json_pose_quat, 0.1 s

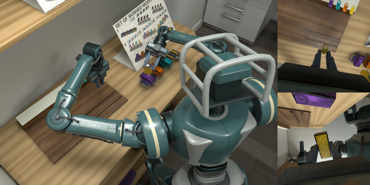R 457 80 966, -72 63 -29, -60 -77 -21, 37. L 413 340 986, 0 1 -100, 53 -85 -1, 17. Base. Camera -337 350 1876, 58 -15 -80, -29 -96 -3
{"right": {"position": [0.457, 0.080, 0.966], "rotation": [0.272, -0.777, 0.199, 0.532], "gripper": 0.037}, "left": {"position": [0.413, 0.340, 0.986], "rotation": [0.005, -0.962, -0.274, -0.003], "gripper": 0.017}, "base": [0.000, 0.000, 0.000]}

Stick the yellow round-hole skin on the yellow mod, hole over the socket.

{"right": {"position": [0.450, 0.092, 0.973], "rotation": [0.293, -0.727, 0.247, 0.570], "gripper": 0.000}, "left": {"position": [0.397, 0.291, 1.007], "rotation": [0.004, -0.961, -0.277, 0.001], "gripper": 0.015}}
